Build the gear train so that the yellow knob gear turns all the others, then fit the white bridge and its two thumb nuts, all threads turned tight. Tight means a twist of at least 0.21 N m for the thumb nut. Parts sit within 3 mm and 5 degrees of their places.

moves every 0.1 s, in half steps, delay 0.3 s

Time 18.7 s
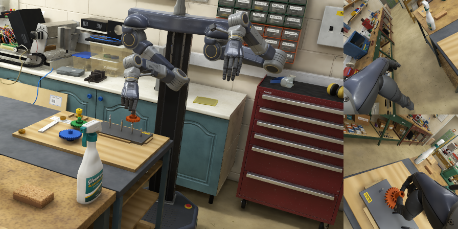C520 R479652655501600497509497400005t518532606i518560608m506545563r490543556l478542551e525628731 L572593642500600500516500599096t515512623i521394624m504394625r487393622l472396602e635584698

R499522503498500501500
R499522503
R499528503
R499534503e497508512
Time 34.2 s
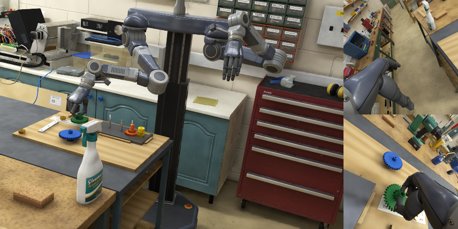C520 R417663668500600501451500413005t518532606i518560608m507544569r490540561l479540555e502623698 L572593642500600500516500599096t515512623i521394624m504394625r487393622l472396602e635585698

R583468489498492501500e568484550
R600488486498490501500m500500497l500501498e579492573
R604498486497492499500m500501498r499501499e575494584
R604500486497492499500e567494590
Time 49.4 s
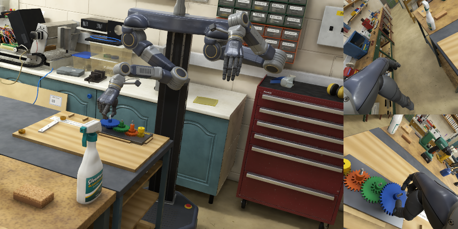C520 R450661665499600498458497409020t517523607i517571608m507544567r490542559l479539553e526623725 L572593642500600500516500599096t515512623i521394624m504394625r487393622l472396602e635585698

R407500491500556500500r500500502e471474430
R400500490500558500500r500500502l501500502
R401500492500558500500
R401498492500558500500r500500502l500500502
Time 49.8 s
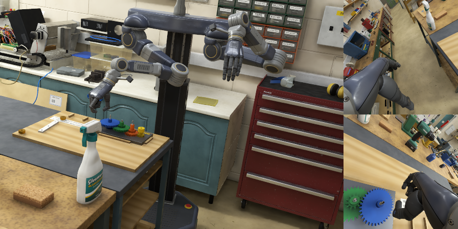C520 R436658663499600499428498431021t517522606i517572607m506543573r490540563l479539557e522616712 L572593642500600500516500599096t515512623i521394624m504394625r487393622l472396602e635585698

R401498492500558500500
R401500492500558500500
R405502492500558500500e418492444
R417504493500556500500
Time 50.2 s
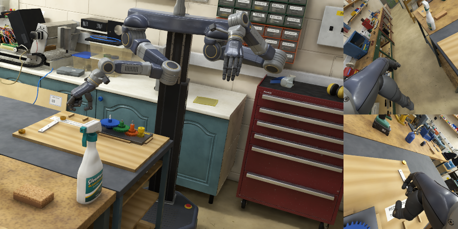C520 R414658661499600500405499469021t517522606i517572607m506543574r490540566l479539559e509612696 L572593642500600500516500599096t515512623i521394624m504394625r487393622l472396602e635585698

R433508494500552500500
R445524497498536501500
R455542499498518501500
R471558500500508500500e466522498
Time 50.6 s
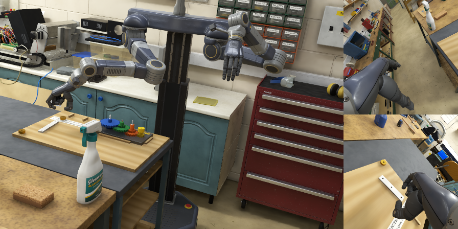C520 R394659659500600501401500512021t517522606i517572607m506543574r490540566l479539559e491611686 L572593642500600500516500599096t515512623i521394624m504394625r487393622l472396602e635585698

R487564502
R496552502
R501534502
R501516502
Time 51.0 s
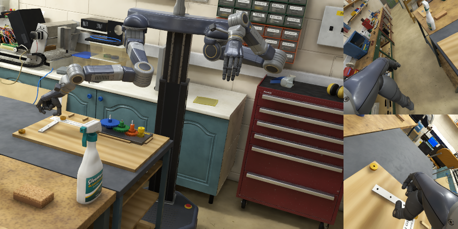C520 R386669658500600501403500525021t517522606i517572607m506543574r490540566l479539559e483616685 L572593642500600500516500599096t515512623i521394624m504394625r487393622l472396602e635585698

hold
R499500503
hold
R499500503
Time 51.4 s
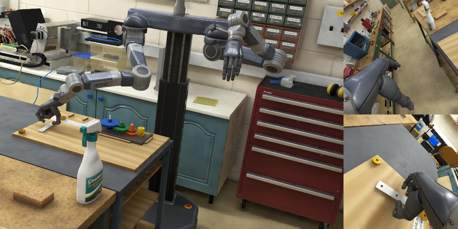C520 R386676658500600501403500525021t517522606i517572607m506543574r490540566l479539559e483619687 L572593642500600500516500599096t515512623i521394624m504394625r487393622l472396602e635585698

R499508503
R499516503498500501500
R499520503
R499518503
R499510503
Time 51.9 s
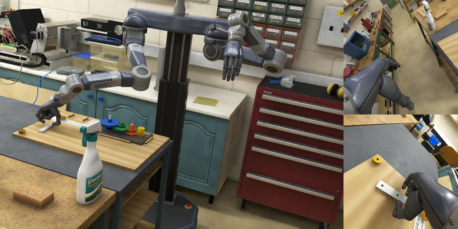C520 R386678659500600500403500525021t517522606i517572607m506543574r490540566l479539559e483620687 L572593642500600500516500599096t515512623i521394624m504394625r487393622l472396602e635585698

hold
hold
hold
hold
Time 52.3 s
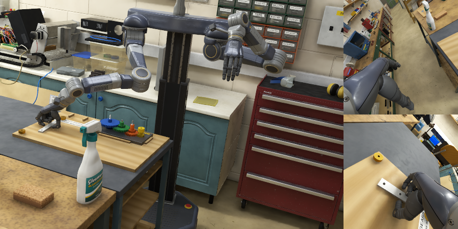C520 R386680658499600500403499525021t517522606i517572607m506543574r490540566l479539559e482621688 L572593642500600500516500599096t515512623i521394624m504394625r487393622l472396602e635585698

hold
R501500502
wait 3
Rt500505500i500495500
hold
Ri500495500
Ri500495501
Rt500501500
Rt501502500i501495500
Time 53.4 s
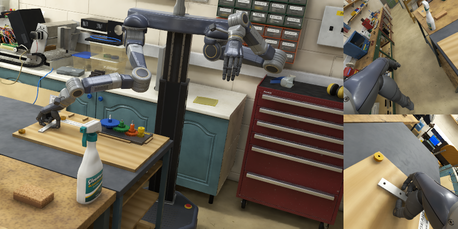C520 R386681658499600500403499525014t517526606i517568607m506543574r490540566l479539559e483621688 L572593642500600500516500599096t515512623i521394624m504394625r487393622l472396602e635585698

Rt501503500i501495500
Rt500504500i500497500
Rt500501499i500498499
Rt500503498i501496498m501500498r500500497l500501498
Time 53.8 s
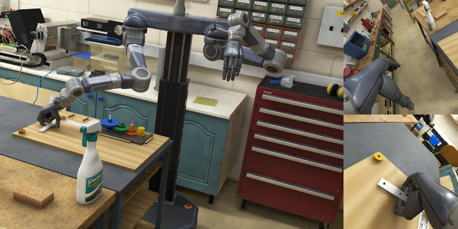C520 R386680659499600500403499525010t518528607i518563608m506543574r490540566l479539559e483621688 L572593642500600500516500599096t515512623i521394624m504394625r487393622l472396602e635585698

R499494503m501500497l501500497
R499482503499498498500t500505498i501494498m500500497r500500497l501501497e501484493
R498460501499496498500m500500497r500500497l501501498e506474488
R499436503500492500500m500500497r500500497l500500498e509468487
R506420504500488500500m500500497r500500497l500500498e519464489
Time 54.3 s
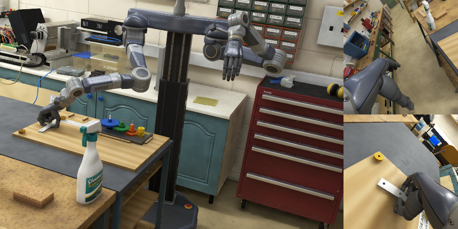C520 R386679658500600500403500524008t518530606i518563608m507543571r490540563l479539557e483620687 L572593642500600500516500599096t515512623i521394624m504394625r487393622l472396602e635585698

R517414503500486500500e527460492
R533430504500478500500m500500497r500501497l500501498
R548458504500466500500
R569480505500456500500m500500497r500501498l500501498
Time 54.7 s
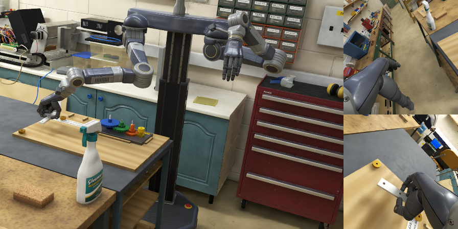C520 R387665659500600500402500518008t518530607i518563608m506543568r490540560l479540554e487612685 L572593642500600500516500599096t515512623i521394624m504394625r487393622l472396602e635585698

R589492506500452500500e582494541
R600498506500450500500m500501498r500501499e586494550
R605500506500448500500e581500559
R605500507502448499500e572504563
